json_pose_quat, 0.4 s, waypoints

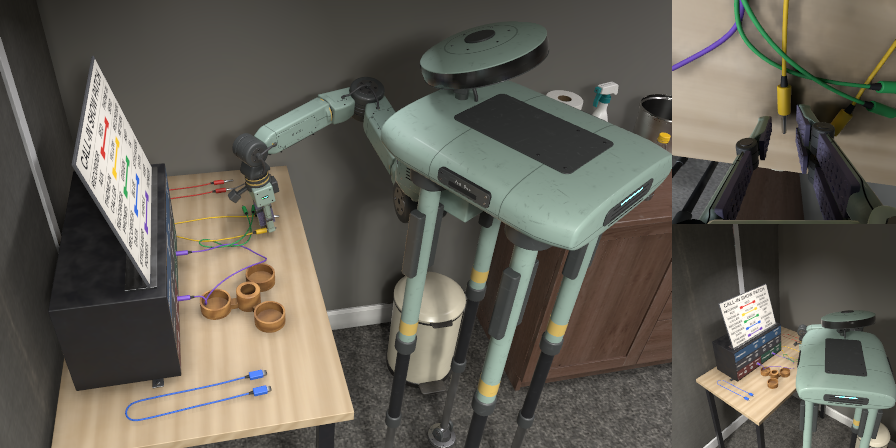R 587 193 32, -5 -15 -99, 95 -32 0, 26. Base. Camera -558 1023 1154, 57 -54 -62, -67 -74 3
{"arm": {"position": [0.587, 0.193, 0.032], "rotation": [0.045, 0.811, 0.580, -0.066], "gripper": 0.026}, "base": [0.000, 0.000, 0.000]}

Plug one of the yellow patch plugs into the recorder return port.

{"arm": {"position": [0.600, 0.230, 0.019], "rotation": [0.045, 0.811, 0.580, -0.064]}}
